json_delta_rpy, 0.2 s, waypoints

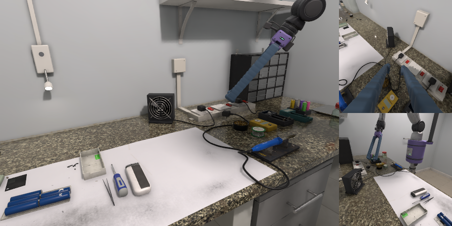R 744 78 940, 44 38 -81, 63 -77 -2, 56. Camera 95 749 1157, 84 -44 -32, -47 -88 -3

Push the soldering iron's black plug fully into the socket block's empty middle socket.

{"arm": {"position": {"x": 30.1, "y": -14.1, "z": -22.2}, "rotation": {"roll": -0.5, "pitch": -0.5, "yaw": -6.9}}}
